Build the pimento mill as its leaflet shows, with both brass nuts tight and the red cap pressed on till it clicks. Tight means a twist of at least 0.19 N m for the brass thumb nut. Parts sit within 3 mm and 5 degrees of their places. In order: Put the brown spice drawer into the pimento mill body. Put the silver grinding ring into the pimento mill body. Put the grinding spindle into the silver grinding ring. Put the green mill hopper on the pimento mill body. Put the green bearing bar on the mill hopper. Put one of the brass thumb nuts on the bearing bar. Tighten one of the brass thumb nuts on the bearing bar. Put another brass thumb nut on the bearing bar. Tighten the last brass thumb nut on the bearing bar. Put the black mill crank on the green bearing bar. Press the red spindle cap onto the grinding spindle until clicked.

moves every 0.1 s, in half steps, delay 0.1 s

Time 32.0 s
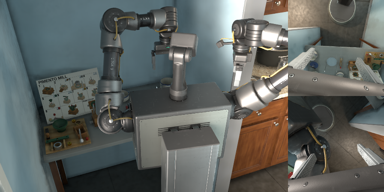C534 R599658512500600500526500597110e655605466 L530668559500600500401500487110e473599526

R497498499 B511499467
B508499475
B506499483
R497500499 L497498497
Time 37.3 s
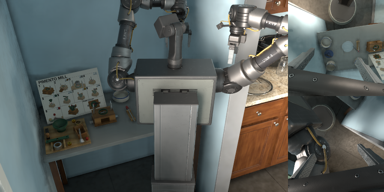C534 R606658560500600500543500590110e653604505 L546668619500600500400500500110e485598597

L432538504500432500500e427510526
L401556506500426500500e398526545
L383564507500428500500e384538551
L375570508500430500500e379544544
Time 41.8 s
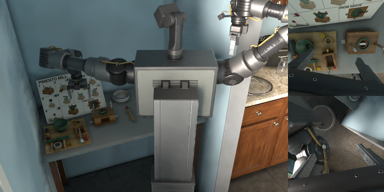C534 R606647560500600500543500590110e653593505 L395755628500600500600500507110e380659575

L499502497500488500470
L499504493500472500500e496514491
R500500500 L499510486500448500500
L497514480500426500500
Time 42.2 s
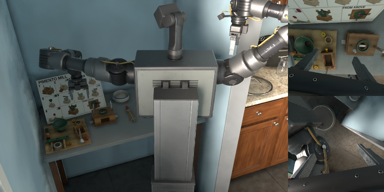C534 R606647560500600500543500590110e653593505 L395756627500600500598500520083e380660575

L497516476500410500500
L497516476500406500500
L498518474500402500500
L498518474500400500500
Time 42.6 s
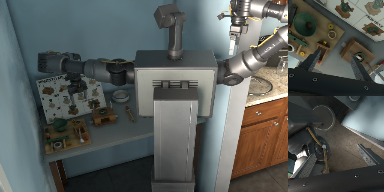C534 R606647560500600500543500590110e653593505 L394759622500600500569500572080e379663571

L498518474500402500500
L496518473500402500500
L496518473500402500500
L496518473500400500500
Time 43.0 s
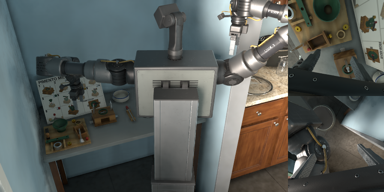C534 R606647560500600500543500590110e653593505 L394763617500600500509500600080e378665566

L498518474500400500500
L498518474500400500500
L497518476500402500500
L496518473500402500500
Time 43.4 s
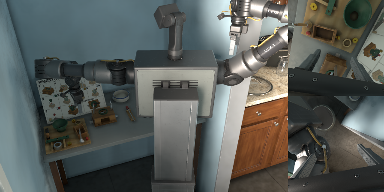C534 R606647560500600500543500590110e653593505 L393767611500600500437500578080e377668561

L498518474500402500500
L498518474500402500500
L498518474500402500500
L498520474500400500500
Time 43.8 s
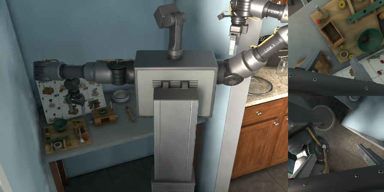C534 R606647560500600500543500590110e653593505 L392770607500600500404500529080e376668559

L496532473500402500500
L497548476500406500500
L497568480500428500500
L499576490500456500500
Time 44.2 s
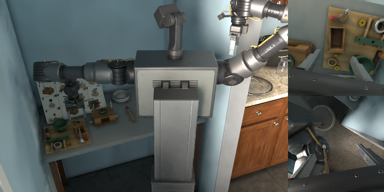C534 R606647560500600500543500590110e653593505 L392778602500600500406500465080e376669557

L498564495500480500500
L501542498
L500520500
hold
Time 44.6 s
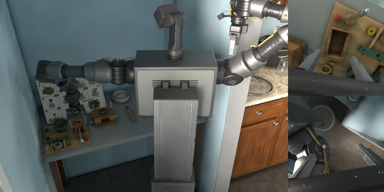C534 R606647560500600500543500590110e653593505 L392790601500600499412500453080e377672564

hold
hold
hold
L499512506
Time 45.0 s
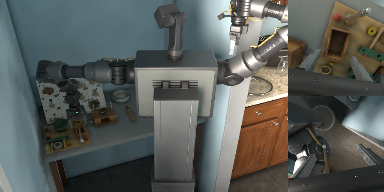C534 R606647560500600500543500590110e653593505 L392790601500600500412500453080e377672564

L497524510
L497540510e509522525
L499548506
L499544502
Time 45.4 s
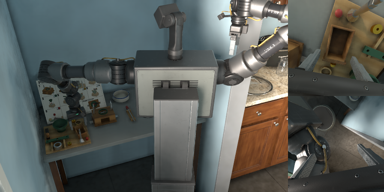C534 R606647560500600500543500590110e653593505 L391797602500600499412500453080e379676569

L499530502
L500516500
hold
hold
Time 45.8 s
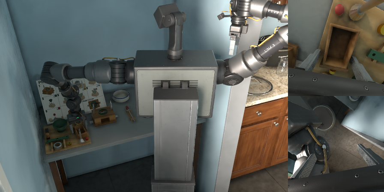C534 R606647560500600500543500590110e653593505 L391801602500600500412500453080e380679571

L500498500502500501460
L500500500502500501460
L500500500500500500460
L500500500500500500460
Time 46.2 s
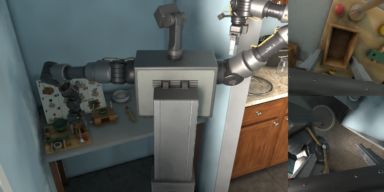C534 R606647560500600500543500590110e653593505 L391801602500600500412500453069e380679571

L500498500500500500460
L500500500500500500490
L500500500500500500490
L500500500500500500490
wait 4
L500484500
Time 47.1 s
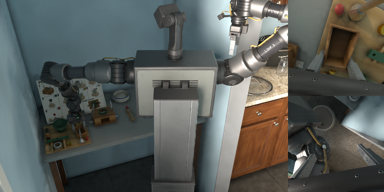C534 R606647560500600500543500590110e653593505 L391801602500600500412500453056e380679571

L500462500
L503428499500502500500
L509408500500512500500
L523420499500542500500
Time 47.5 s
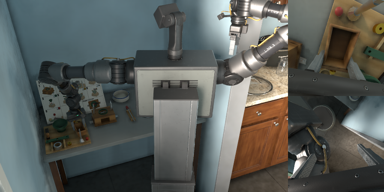C534 R606647560500600500543500590110e653593505 L391794603500600500412500453056e378675567

L537452499498574499500
L546480500498592499500
L548494503498596499500
L549500502500596500500
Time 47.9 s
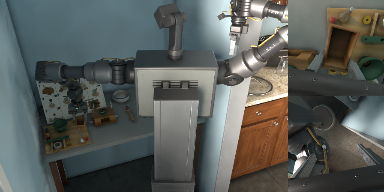C534 R606647560500600500543500590110e653593505 L397783602500600500400500493056e377671562

L548500499500596500500
L549498497500596500500e507502529
L548498499500596500500
L549500502500596500500
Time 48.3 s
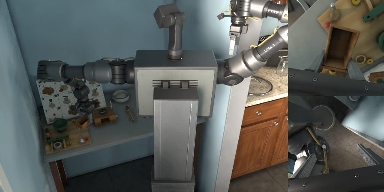C534 R606647560500600500543500590110e653593505 L408783602500600500422500563056e378672568

L547500501500594500500
L549500502500596500500
L547500501500596500500
L548500499500596500500
